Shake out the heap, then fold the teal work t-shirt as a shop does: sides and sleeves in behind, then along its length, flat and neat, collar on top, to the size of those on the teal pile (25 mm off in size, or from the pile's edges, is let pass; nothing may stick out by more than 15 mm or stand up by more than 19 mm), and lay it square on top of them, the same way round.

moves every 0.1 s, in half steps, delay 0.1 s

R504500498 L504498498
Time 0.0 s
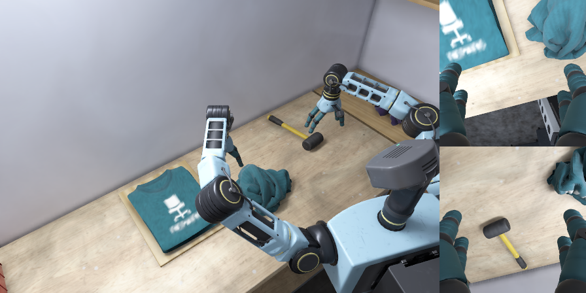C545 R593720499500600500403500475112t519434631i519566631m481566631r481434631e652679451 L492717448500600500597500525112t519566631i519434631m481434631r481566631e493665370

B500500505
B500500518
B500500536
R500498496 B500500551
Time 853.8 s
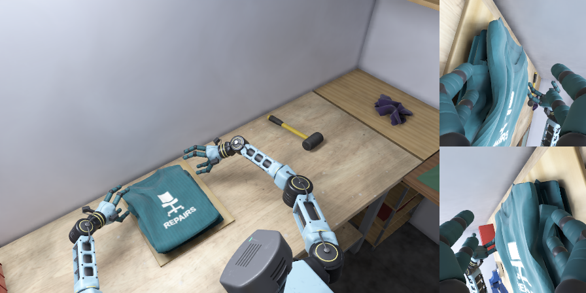C545 R460759491409541502541591499088t518448631i519552631m481551631r481448631e558737429 L395760443533541585515409538087t518552632i519448631m481448631r481551632e407742326

L528502503
L528502505
L528500507
L528500509
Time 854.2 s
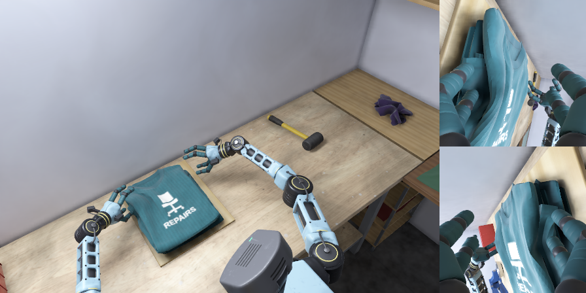C545 R460759491409541502541591499088t518448631i519552631m481551631r481448631e558737429 L399760444533540585515408537087t518552632i519448631m481448631r481551632e406743324

L527500510
L525500511
L525500511
L526500512
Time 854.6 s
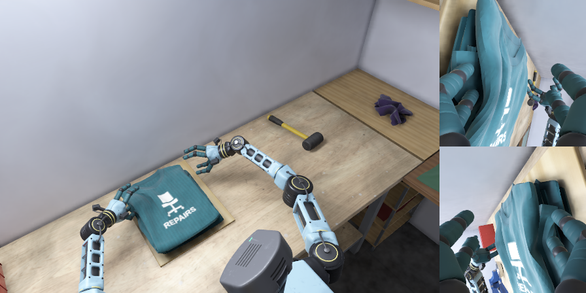C545 R460759491409541502541591499088t518448631i519552631m481551631r481448631e558737429 L403761446533540585515408537087t518552632i519448631m481448631r481551632e407743325

L526500512
L524500513
L524500513
L526500512
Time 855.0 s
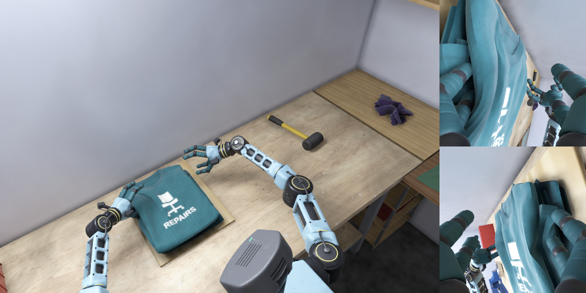C545 R460759491409541502541591499088t518448631i519552631m481551631r481448631e558737429 L407761448533540585515409538087t518552632i519448631m481448631r481551632e407743326

L526500512
L524502513
L523502512
L520504511
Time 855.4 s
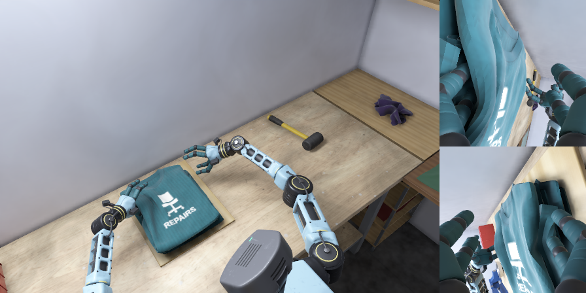C545 R460759491409541502541591499088t518448631i519552631m481551631r481448631e558737429 L411761451533540585515409537087t518552632i519448631m481448631r481551632e408743328

L519504509m500500499
L514504507
L511502504
hold
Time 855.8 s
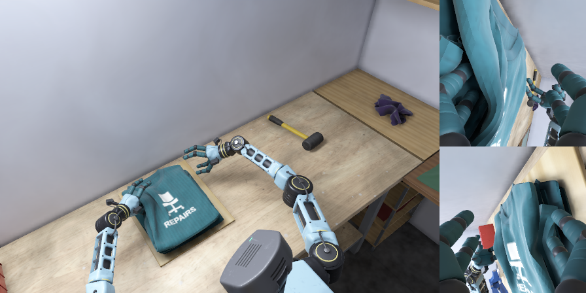C545 R460759491409541502541591499088t518448631i519552631m481551631r481448631e558737429 L413762453533540585515409538087t518552632i519448631m481449631r481551632e409743330

hold
Lm500499500
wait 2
L500498496
L497498495m500499501
L493496490
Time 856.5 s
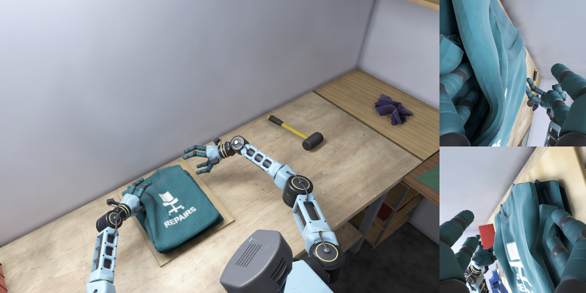C545 R460759491409541502541591499088t518448631i519552631m481551631r481448631e558737429 L414762453533541585515409538087t518552632i519448631m481449631r481551632e409743330

L492492486500498500500
L491486484m500498500
L493482485
L499478487m500500499
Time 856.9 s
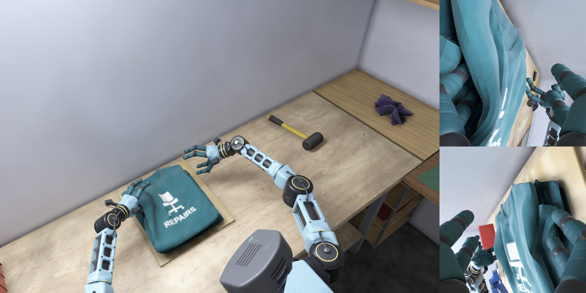C545 R460759491409541502541591499088t518448631i519552631m481551631r481448631e558737429 L412761451533541585515409538087t518552632i519448631m481448631r481551632e408742328

L502476490m500501500
L506474493m500501500
L507478497
L512484501
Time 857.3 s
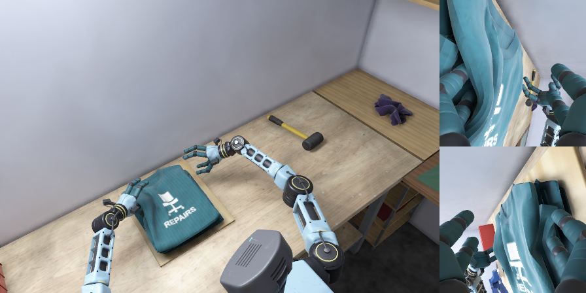C545 R460759491409541502541591499088t518448631i519552631m481551631r481448631e558737429 L412758450532541585515409538087t518552632i519448631m481448631r481551632e407741327

L516490506
L522494510e506490513
L526496512
L526496512
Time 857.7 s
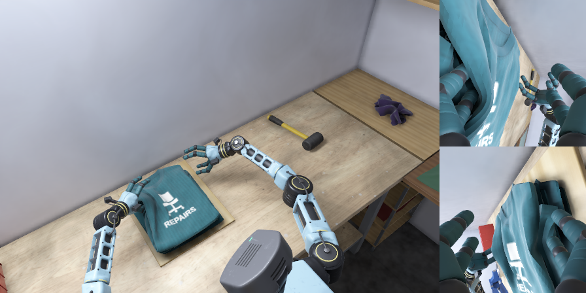C545 R460759491409541502541591499088t518448631i519552631m481551631r481448631e558737429 L414756451533541585515409538087t518552632i519448631m481448631r481551632e408739328

L524498513
L521502512
L521506512
L519508509
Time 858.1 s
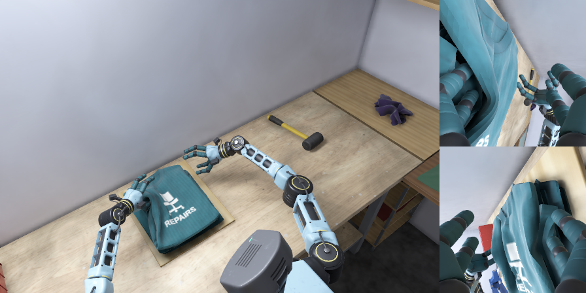C545 R460759491409541502541591499088t518448631i519552631m481551631r481448631e558737429 L418756453533541585515409538087t518552632i519448631m481448631r481551632e409738330

L517510508
L513508505
L511506504
hold
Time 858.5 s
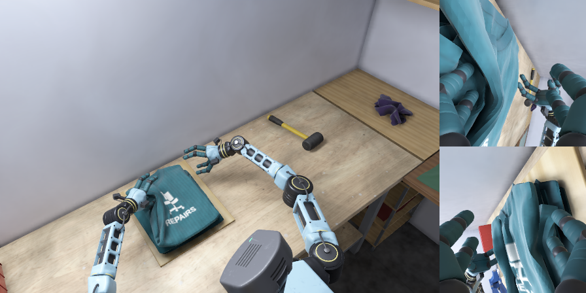C545 R460759491409541502541591499088t518448631i519552631m481551631r481448631e558737429 L421758455533541585515409538087t518552632i519448631m481448631r481551632e410739331

hold
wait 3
L501500497
L501504497
L501508497
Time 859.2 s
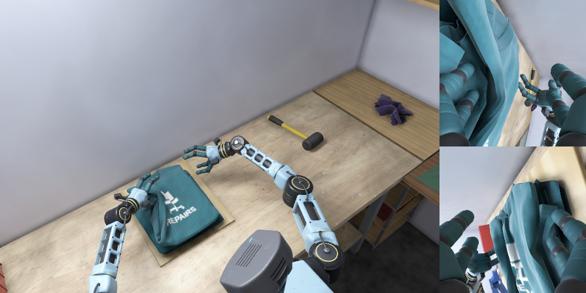C545 R460759491409541502541591499088t518448631i519552631m481551631r481448631e558737429 L421758456533541585515409538087t518552632i519448631m481449631r481551632e410739332

L502510499
L504512498
L504512498
L501514497499500498500m500498499
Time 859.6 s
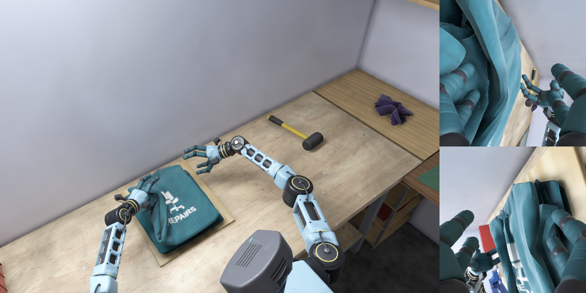C545 R460759491409541502541591499088t518448631i519552631m481551631r481448631e558737429 L421760456533541585515409538086t518552632i519449631m481450631r481551632e410740332

L501514497
L502512499m500496499
L502510499i500498500m500495499
Lm500493499
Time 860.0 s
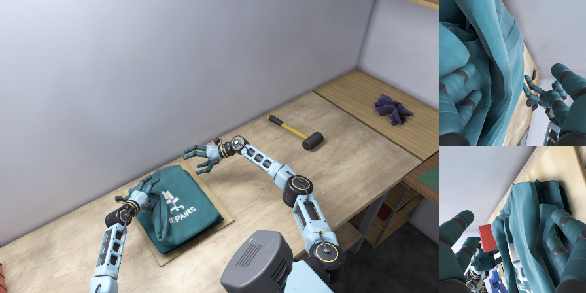C545 R460759491409541502541591499088t518448631i519552631m481551631r481448631e558737429 L421762455533541585514409538085t518552632i519450631m481452631r481551632e410741332

Li500497500
Li500496500m500491500
Lm500490500
Li500495499m500489499
hold
Li500495499m500489498
Li500495499m500488497
Li500494499m500487497
hold
Lm500487497
Lm500487497
Lm500486497
Li500494499
hold
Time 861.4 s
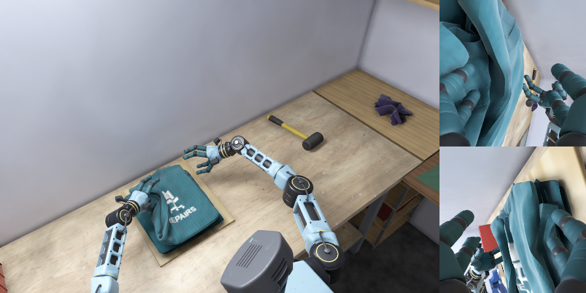C545 R460759491409541502541591499088t518448631i519552631m481551631r481448631e558737429 L421762456533541585514409538087t518552632i519448631m481450631r481551632e410741332

Lm500486498
Lm500485498
Lm500485497
hold
hold
Lm500485496
hold
hold
Lm500484496
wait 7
Li500496499m500483496
Lm500483495
hold
hold
hold
hold
hold
L501500497
L501492497
L499474498503502501500
L499458498501502502500t500501500i500500501m500495499
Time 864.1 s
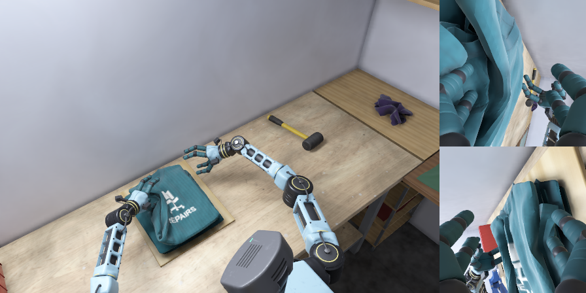C545 R460759491409541502541591499088t518448631i519552631m481551631r481448631e558737429 L421761455533541585514409539088t518552632i519447631m481446630r481551632e410740332

L498452496498502505500t500497500i500509501m500510502r500494500
L497454495493500510500t500499499i500504500m500510502r500500499
L497460493487500515500t500496500i500508501m500513503r500494500
L497468493482498519500t500501500i500499500m500503501r500502500
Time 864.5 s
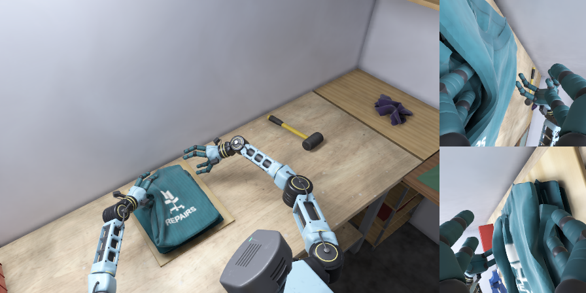C545 R460759491409541502541591499088t518448631i519552631m481551631r481448631e558737429 L421755455533543584517410539083t518550631i519450631m481446630r481548631e410736332

L496476495479498521500t500501500r500502500
L496480495479498521500t500501500i500498500m500500499
L494482496480498523500m500501500r500501500
L493484494480498523500m500501500r500499500
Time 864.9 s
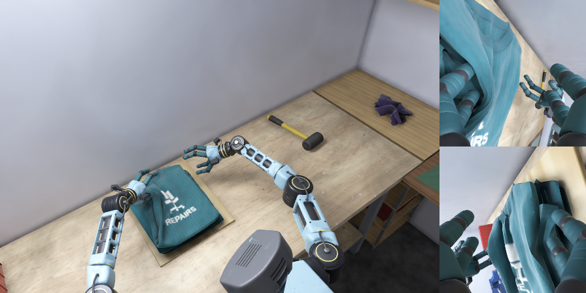C545 R460759491409541502541591499088t518448631i519552631m481551631r481448631e558737429 L420751455527555579526417549084t518550631i519450631m481449631r481550631e411729335

L496486495478500523500t500496500i500506500m500506501r500493500
L496488495477498522500t500501500i500499500m500501500r500500499
L497490497477498522500t500496500i500505500m500506500r500495500
L497488499480498523500t500500499i500499500m500499500r500502500
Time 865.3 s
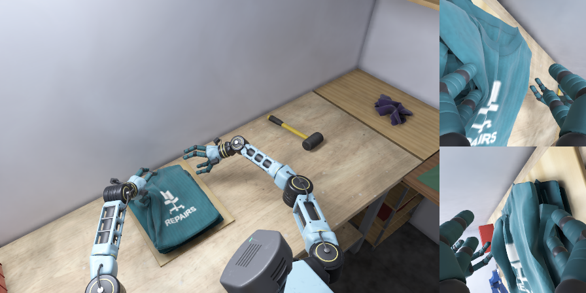C545 R460759491409541502541591499088t518448631i519552631m481551631r481448631e558737429 L419749454519567572536427558080t518548631i519453632m481453632r481546631e415723339

L500488500480498524500t500499500
L500488500482496524500i500499500m500498500r500502500
L500488500483494525500
L500490500485492525500t500499500r500499500
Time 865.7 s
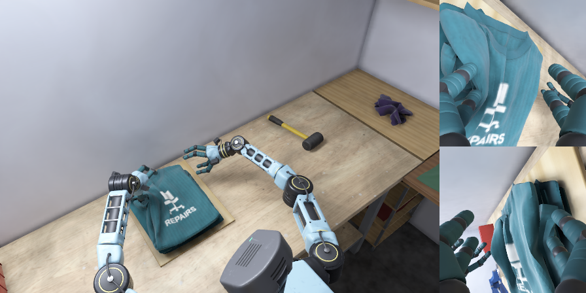C545 R460759491409541502541591499088t518448631i519552631m481551631r481448631e558737429 L418747455508577564544440567080t518548631i519452632m481452632r481548631e421717344

L501490502486492526500t500495500i500505500m500506500r500493500
L501490502486492526500t500498500i500502500m500502500r500499500
L501492502484492527500t500496500i500506500m500506500r500493500
L501492502485492525500t500501500i500500499m500499500r500502500
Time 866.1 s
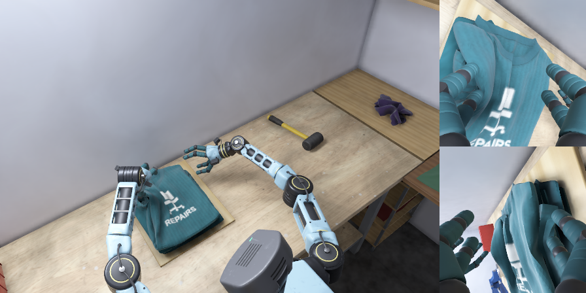C545 R460759491409541502541591499088t518448631i519552631m481551631r481448631e558737429 L417746455494582557549453573074t518545631i519455632m481455631r481544631e427714348

L501494502486492522500
L500496500489494518500i500498500r500503500
L499496498493496514500
L501496497496496511500i500499500
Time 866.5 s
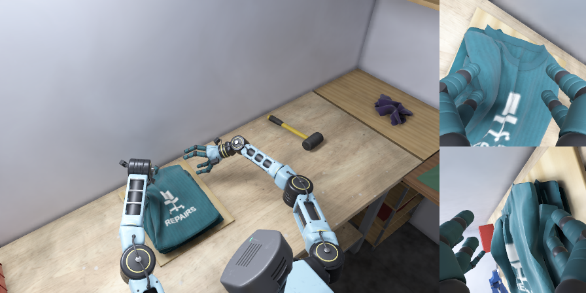C545 R460759491409541502541591499088t518448631i519552631m481551631r481448631e558737429 L417745456481585549551466579074t518546631i519455631m481455632r481545631e436712353

R500498496 L500498496
hold
hold
hold
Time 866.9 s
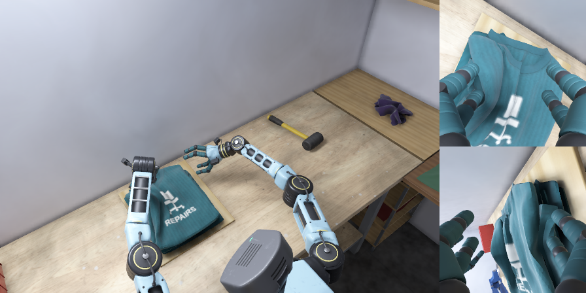C545 R460759491409541502541591499088t518448631i519552631m481551631r481448631e558737429 L417745457476585548551469580075t518546631i519454631m481454632r481546631e439712355

hold
L501500493
L500500491
hold
L500500491
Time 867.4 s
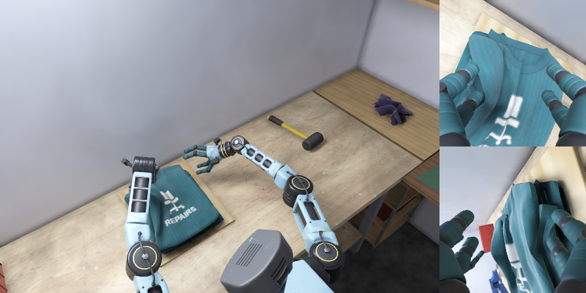C545 R460759491409541502541591499088t518448631i519552631m481551631r481448631e558737429 L417745456476585548551469580075t518546631i519454631m481454632r481546631e439712355

hold
hold
hold
L499498494501500497500
L497498493504500494500i500501500r500499500
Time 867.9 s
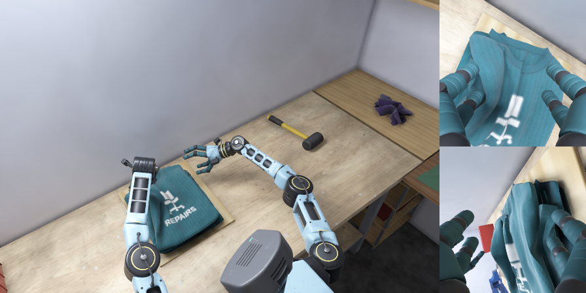C545 R460759491409541502541591499088t518448631i519552631m481551631r481448631e558737429 L417745456476585548551469580075t518546631i519454631m481454632r481546631e438712354

L492500488508502488500r500499500
L487500486511502482500
L479500483512502474500t500496500i500507500m500506500r500494500
L475500483515500471500t501500500i500501500m500499500r500499500
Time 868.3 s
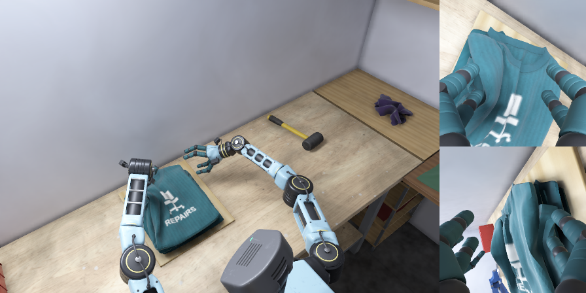C545 R460759491409541502541591499088t518448631i519552631m481551631r481448631e558737429 L416745456481584550550464579075t518546631i519455631m481454632r481545631e434712352

L472502482516500468500t500496500i500506500m500505500r500494500
L467502482516500468500t500500499i500498500m500499500r500502500
L465502481516502468500t499500500
L463504482516502468500t500501500i500498500m500499500r500502500
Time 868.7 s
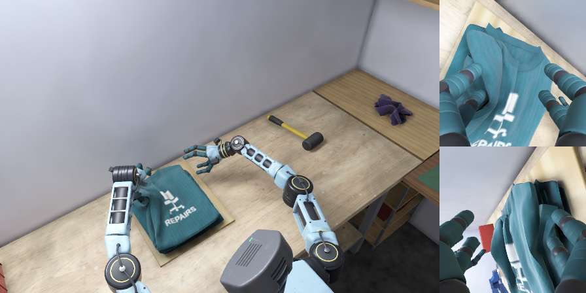C545 R460759491409541502541591499088t518448631i519552631m481551631r481448631e558737429 L412745454496582557542450575068t519543631i519459631m481457632r481541631e426714347

L461504483518502467500
L459506483518502467500t500499500i500501500r500499500
L459506483518500467500t500499500i500501500m500501500
L457508482518500467500m500499500r500500499
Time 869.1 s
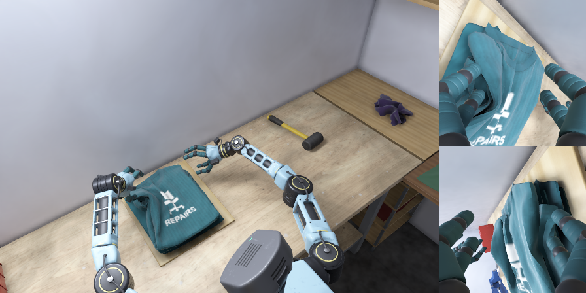C545 R460759491409541502541591499088t518448631i519552631m481551631r481448631e558737429 L406746452511575565533436569071t518544631i519457631m481456632r481543631e420719343

L456514485521500473500t500496500i500506500m500505500r500494500
L451520485526498479500t500498500i500502500m500502500r500498500
L446532487528494485500t500495500i500507500m500506500r500493500
L440546490532492488500t500499500i500499500m500501499r500501500
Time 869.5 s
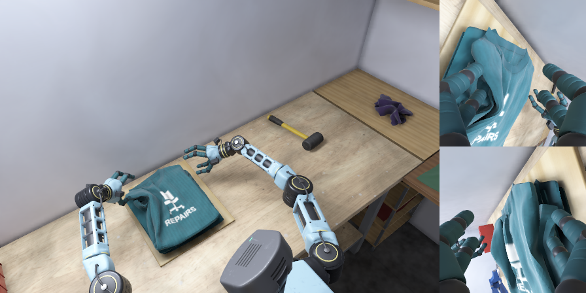C545 R460759491409541502541591499088t518448631i519552631m481551631r481448631e558737429 L398748450523565573521424561064t518541631i519460631m481459632r481540631e416724340

L439554493531492490500i500499500r500501500
L444554497530492493500i500498500r500502500
L454544497522494494500
L471530498516496497500
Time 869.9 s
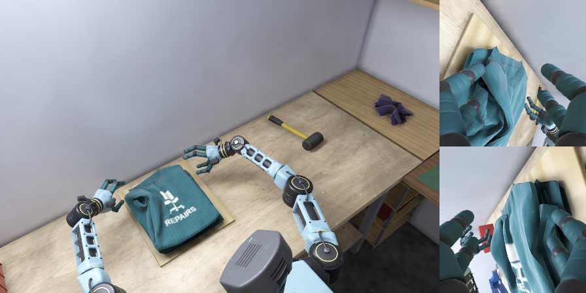C545 R460759491409541502541591499088t518448631i519552631m481551631r481448631e558737429 L388755450523550583513413548063t518540631i519460631m481460631r481540631e413734337

L485516496
hold
hold
L505500496500498500500
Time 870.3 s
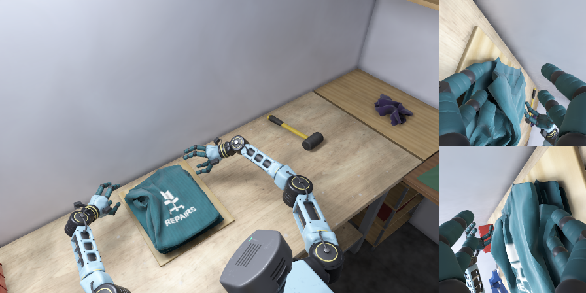C545 R460759491409541502541591499088t518448631i519552631m481551631r481448631e558737429 L383759450523544587511410542063t518540631i519460631m481460631r481540631e414737338

hold
hold
hold
hold
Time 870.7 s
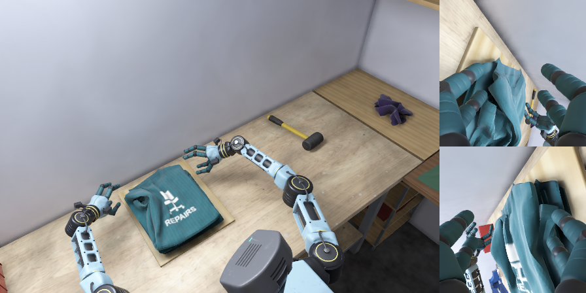C545 R460759491409541502541591499088t518448631i519552631m481551631r481448631e558737429 L384760450522544587511410542063t518540631i519460631m481460631r481540631e414737338

hold
hold
L505496497
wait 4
L505500496m500501500
L505506496t500499500i500502500m500502500r500498500
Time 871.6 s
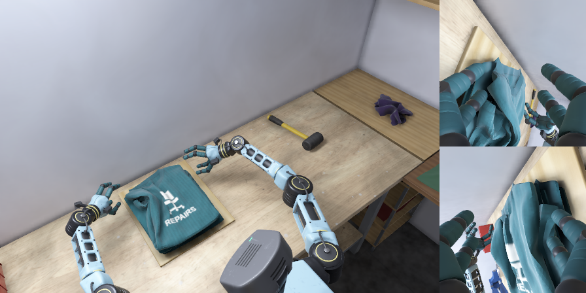C545 R460759491409541502541591499088t518448631i519552631m481551631r481448631e558737429 L384759450522544587511410542063t518540631i519460631m481460631r481540631e414737338

L505514496500498500500t500495500i500507500m500508500r500493500
L505522496500494500500t500497500i500503500m500503500r500497500
L503528497500492500500t500495500i500508500m500508500r500492500
L504532498500492500500t500499500i500501500m500501500r500499500
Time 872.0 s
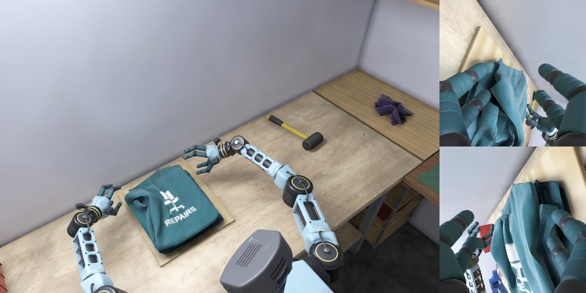C545 R460759491409541502541591499088t518448631i519552631m481551631r481448631e558737429 L384762451521544587510410543056t518536631i519464631m481464631r481536631e413738337

L504532500500492500500t500499500
L505530502500492500500t500499500i500501500m500501500r500499500
L505526502500490500500i500501500m500500501r500499500
L506520504501490502500i500501500r500499500
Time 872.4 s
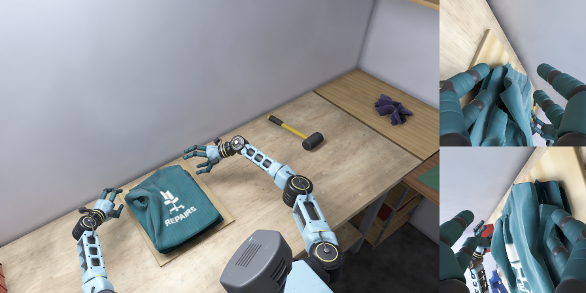C545 R460759491409541502541591499088t518448631i519552631m481551631r481448631e558737429 L384768451517544588508410543052t518535631i519466631m481466631r481534631e413741335

L507514506501492502500t500496499i500506499m500506499r500494499
L508510507500494500500t500499500i500501500m500501500r500499500
L512508512500496500500t500496500i500506499m500506499r500494499
L516504517t500500501i500498500m500498500r500502500
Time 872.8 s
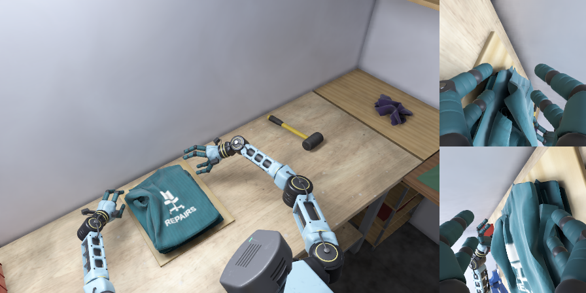C545 R460759491409541502541591499088t518448631i519552631m481551631r481448631e558737429 L385770453512544589506410543047t518532631i519469631m481469631r481531631e412743335

L521496517
L521488517
L522482514
L522480514
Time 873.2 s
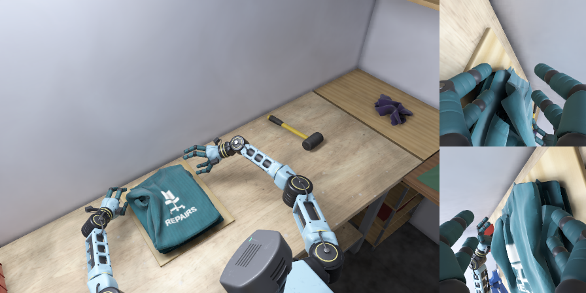C545 R460759491409541502541591499088t518448631i519552631m481551631r481448631e558737429 L387770456512544589506410544048t518532632i519468631m481468631r481532631e414742337

L522480514
L520480511
L519482509
L519484507
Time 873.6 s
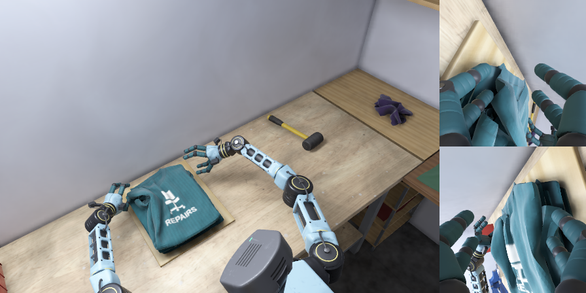C545 R460759491409541502541591499088t518448631i519552631m481551631r481448631e558737429 L391767459512544589506410544048t518532632i519468631m481468631r481532631e415741339

L515488504
L512492501
hold
hold
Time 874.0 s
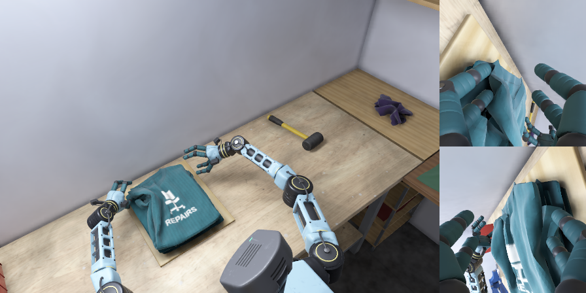C545 R460759491409541502541591499088t518448631i519552631m481551631r481448631e558737429 L393765460512544589506410543048t518532632i519468631m481467631r481532631e416740340

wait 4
L500500496
hold
hold
L503498497
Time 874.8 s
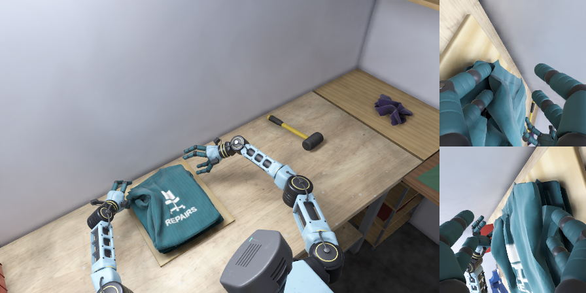C545 R460759491409541502541591499088t518448631i519552631m481551631r481448631e558737429 L393766460512544589506410543048t518532632i519468631m481467631r481532631e416740340

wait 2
R500496496i500499500r500501500 L501496493
R499494494i500498500m500498500 L498496490
R498490490501498497500t500504501i500493501m500492501r500506501 L495496485
R497486488500498496500t500502500i500498500m500499500r500502500 L493496479
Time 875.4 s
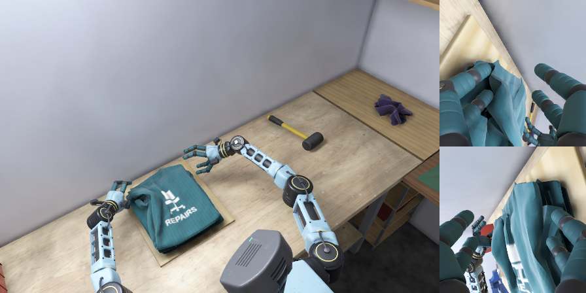C545 R460759491409541502541591499087t518449631i519551631m481551631r481448631e558737429 L392765460512544589506410543048t518532632i519468631m481467631r481532631e416740339

R494482487499496494500t500503500i500495500m500495500r500505500 L491496476500498500500
R493480485499496494500t500499500i500501500m500501500r500499500 L490494474
R492480484499496494500t500500499i500501500m500501500r500500499 L490494474
R493482485501498493500r500499500 L491494476
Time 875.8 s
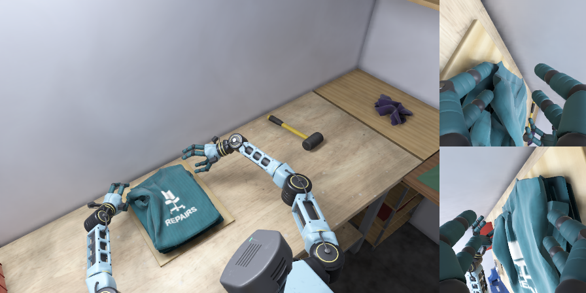C545 R459756489410544500544590500081t518451631i519548631m481547631r481452632e557735429 L390765457511544589506410544048t518532632i519468631m481467631r481532631e413740336

R495486489502498495500t500501500 L493494479
R498490490 L495496485
R499494494499498498500
hold
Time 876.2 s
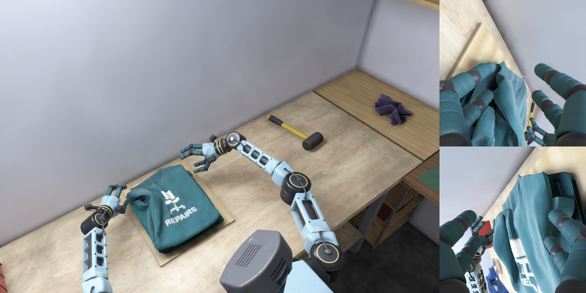C545 R457754488412547499547588501081t518451631i519549631m481548631r481451631e556733429 L389764454511544589505410544048t518532632i519468631m481467631r481532631e411740333

hold
hold
R502498495
hold
hold
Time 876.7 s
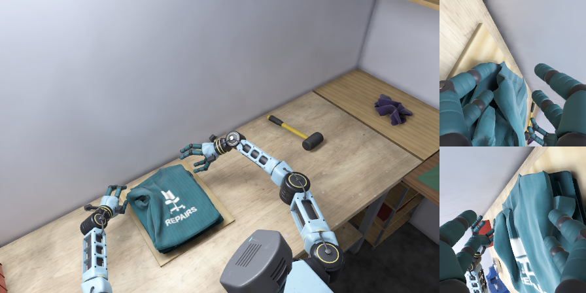C545 R457754488412547499547588500081t518452631i519549631m481548631r481451631e555733429 L389764454511544589505410544048t518532632i519468631m481467631r481532631e410740332

hold
R503494497 L503492497e503490505
R503480497e493480499 L503480497e503478503
R503462497e493462499 L502462495e502460504
R503448497e493450499 L502448495e503450505
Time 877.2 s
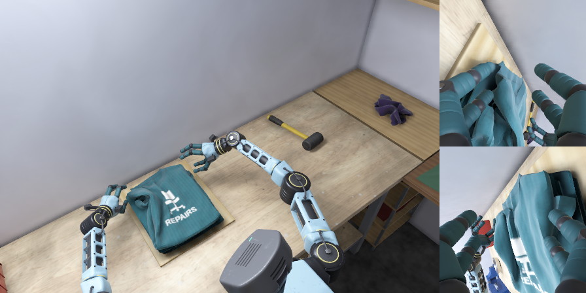C545 R457754488412547499547588500081t518452631i519549631m481548631r481451631e555732429 L389763454511544589505410544048t518532632i519468631m481467631r481532631e410738332

R502444495e493448499 L502442495e503448505
R503452497e491454500 L503450497e505454506
R501466497e491466500 L503466497e506468508
hold
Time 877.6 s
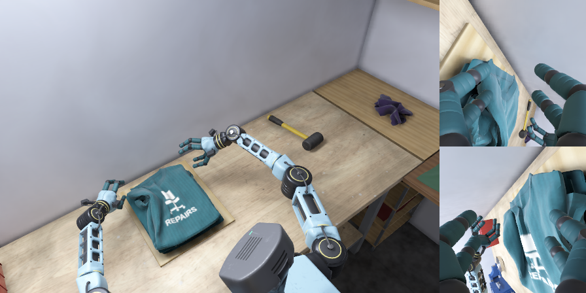C545 R457745488412547499547588500081t518452631i519549631m481548631r481451631e555724429 L389755453511544589505410544048t518532632i519468631m481467631r481532631e410730332

hold
hold
hold
hold
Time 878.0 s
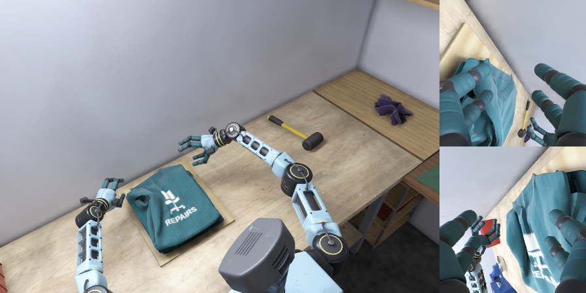C545 R457743488412547499547588500081t518452631i519549631m481548631r481451631e555721429 L389753453511544589505410544048t518532632i519468631m481467631r481532631e410728332

B500502500
B500512500
B501527500
B501541500
R487496486502500499500 B501548500
